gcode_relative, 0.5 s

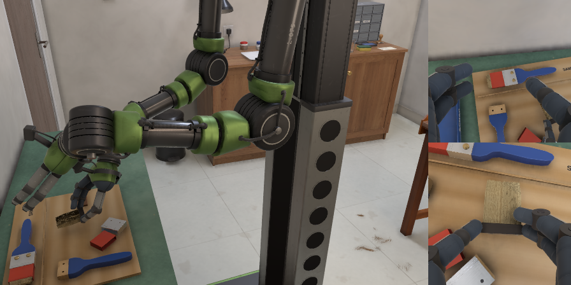R 530 -2 69, 60 4 -80, 23 -96 12, 39, tips 0 -28 145, 12 24 145, -12 32 147. L 607 146 243, 68 -18 -71, -26 -97 0, 61, tips 0 39 146, 12 -39 147, -12 -39 147. Base. Camera 472 885 677, -30 -84 -45, -94 34 -1

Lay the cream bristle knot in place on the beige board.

T1 G91 G1 X-12.0 Y-30.2 Z-11.0 A0.2 B0.0 C20.5 S23.7
T2 G91 G1 X0.0 Y0.0 Z0.0 A0.0 B0.0 C0.0 S61.3
